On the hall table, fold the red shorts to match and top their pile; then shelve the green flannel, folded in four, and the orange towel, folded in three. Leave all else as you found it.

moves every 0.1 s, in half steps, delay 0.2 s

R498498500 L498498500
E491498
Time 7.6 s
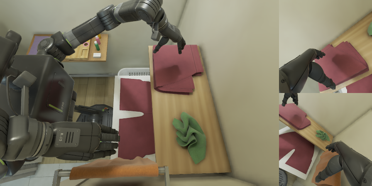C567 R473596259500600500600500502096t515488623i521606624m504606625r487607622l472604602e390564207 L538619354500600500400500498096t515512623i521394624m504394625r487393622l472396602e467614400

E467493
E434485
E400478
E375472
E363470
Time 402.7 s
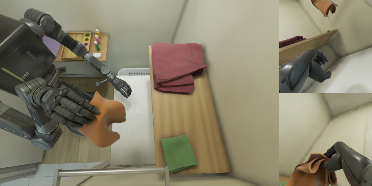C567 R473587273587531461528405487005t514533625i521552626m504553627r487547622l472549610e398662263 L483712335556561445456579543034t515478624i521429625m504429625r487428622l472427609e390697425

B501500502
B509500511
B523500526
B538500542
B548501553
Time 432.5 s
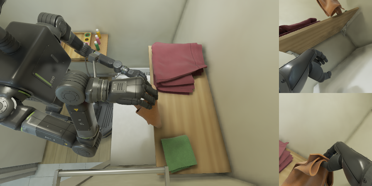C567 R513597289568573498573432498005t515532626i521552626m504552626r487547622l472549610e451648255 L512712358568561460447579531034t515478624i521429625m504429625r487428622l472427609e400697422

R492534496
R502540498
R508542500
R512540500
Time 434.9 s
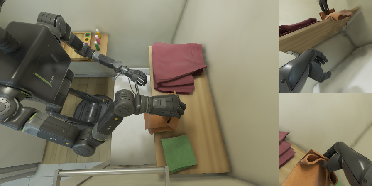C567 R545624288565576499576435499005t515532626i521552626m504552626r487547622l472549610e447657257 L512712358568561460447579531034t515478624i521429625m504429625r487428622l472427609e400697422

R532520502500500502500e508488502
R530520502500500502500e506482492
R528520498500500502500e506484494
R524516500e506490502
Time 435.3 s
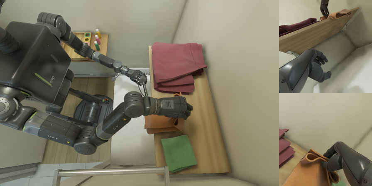C567 R552629289563578499578437499005t515532626i521552626m504552626r487547622l472549610e448655258 L512713358568561460447579531034t515478624i521429625m504429625r487428622l472427609e400697422

R516512500500500502500
R510506500
R504502500
hold
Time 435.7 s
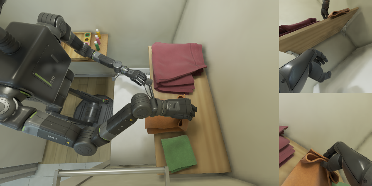C567 R558633288562579499579438499005t515532626i521552626m504552626r487547622l472549610e450652258 L512713358568561460447579531034t515478624i521429625m504429625r487428622l472427609e400697423

hold
hold
hold
hold
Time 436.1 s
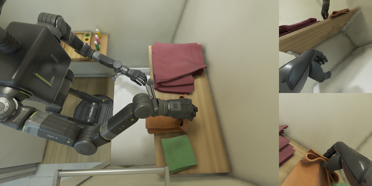C567 R558634288562579499579438499005t515532626i521552626m504552626r487547622l472549610e450653258 L512713358568561460447579531034t515478624i521429625m504429625r487428622l472427609e400697423

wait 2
R500498500
R506502502
R512504502500500502500
R514506502
R518508502
R522512504502500502500
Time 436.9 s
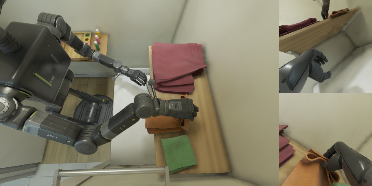C567 R560635289561579499579439499005t515532626i521552626m504552626r487547622l472549610e451651260 L512713358568561460447579531034t515478624i521429625m504429625r487428622l472427609e400697423

R526512504
R526512502500500502500
R524512502500500502500
R524510502500500502500
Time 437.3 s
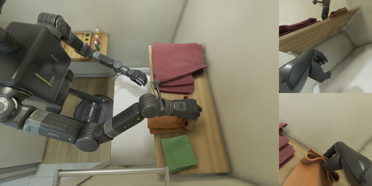C567 R565637289560580500580440499005t515532626i521552626m504552626r487547622l472549610e452650262 L512712358568561460447579531034t515478624i521429625m504429625r487428622l472427609e400697423

R524512502500500502500
R526510502500500502500
R526510502500500502500
R526512500500500502500
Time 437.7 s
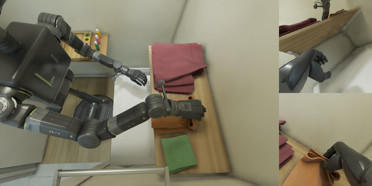C567 R571640290558581500581442499005t515532626i521552626m504552626r487547622l472549610e455646266 L512712358568561460447579531034t515478624i521429625m504429625r487428622l472427609e400697423

R524512500500500502500
R524510500500500504500
R526508500
R524510500500500502500
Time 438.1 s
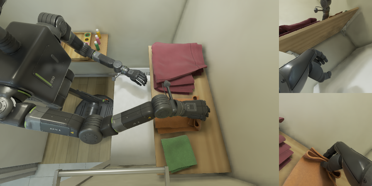C567 R576644290557582499582443499005t515532626i521552626m504552626r487547622l472549610e457641271 L512713358568561460447579531034t515478624i521429625m504429625r487428622l472427609e400697423

R522512500500500502500
R520506500
R514504500500500502500
R508502498e506466516
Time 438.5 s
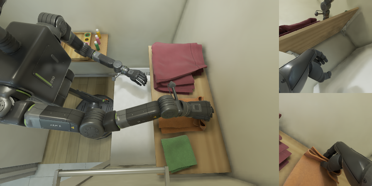C567 R581646290555583500583445499005t515532626i521552626m504552626r487547622l472549610e459635275 L512713358568561460447579531034t515478624i521429625m504429625r487428622l472427609e400697423

R502500498e502480506
Re502490500
hold
hold
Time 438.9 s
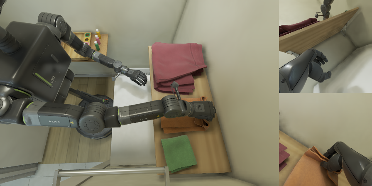C567 R584647291555584500584445499005t515532626i521552626m504552626r487547622l472549610e460629278 L512712358568561460447579531034t515478624i521429625m504429625r487428622l472427609e400697422

hold
Rt501520493i500490496m501497498r500502500l499502500
Rt500506497i501504500m500508500r500511501l498512501
R496496498t499490499i500520501m500518500r499522502l499524501
Rt499484499i499522500m500522500r500528501l501525500
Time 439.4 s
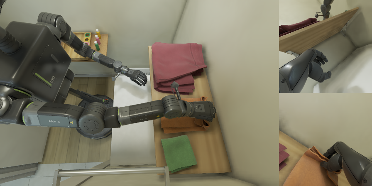C567 R584647290554584500584446499005t516532626i521552626m504553626r487548622l472550610e460629278 L512713358568561460447579531034t515478624i521429625m504429625r487428622l472427609e399697422

Rt499482499i499520498m500517499r501519499
Rt500490499r501510498l502508499
Rt500496500i500504499l501504499
Rm500501500
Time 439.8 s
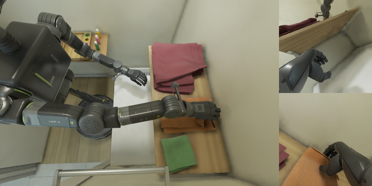C567 R584647290555584500584445499042t515518624i521575625m504575625r487576623l472576610e460629278 L512713358568561460447579531034t515478624i521429625m504429625r487428622l472427609e399697422

hold
hold
hold
R498496500
hold
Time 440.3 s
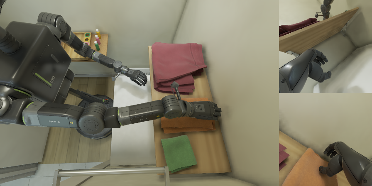C567 R584646290554584500584446499045t515517624i521577625m504577625r487577622l473579609e460629278 L512712358568561460447579531034t515478624i521429625m504429625r487428622l472427609e399697422

R496492500e502490492
Rt501498500
R496492496
hold
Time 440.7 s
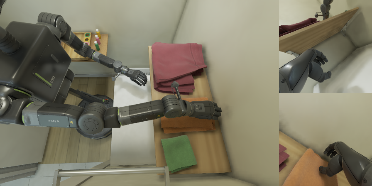C567 R584646291554584499584446499045t515517624i521577625m504577625r487577622l473579609e460628278 L512713358568561460447579531034t515478624i521429625m504429625r487428622l472427609e400697422

R498492498
Rt500501500
R496492500
hold
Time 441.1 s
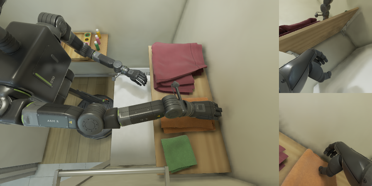C567 R584645290554584500584446499047t516515624i521577625m504577625r487577622l473579609e460627277 L512712358568561460447579531034t515478624i521429625m504429625r487428622l472427609e400697422

hold
R496496498
hold
hold
R498496498
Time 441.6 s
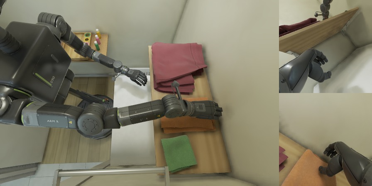C567 R584645290554584500584446499046t516516624i521577625m504577625r487577622l473579609e460627277 L512712358568561460447579531034t515478624i521429625m504429625r487428622l472427609e400697422

hold
hold
hold
hold
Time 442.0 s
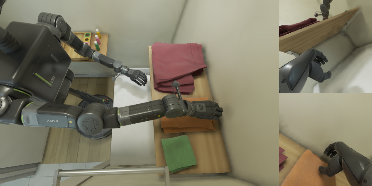C567 R584644290554584500584446499046t516516624i521577625m504577625r487577622l473579609e460626277 L512712358568561460447579531034t515478624i521429625m504429625r487428622l472427609e400697422

hold
hold
Re498508510
hold
Re500508514
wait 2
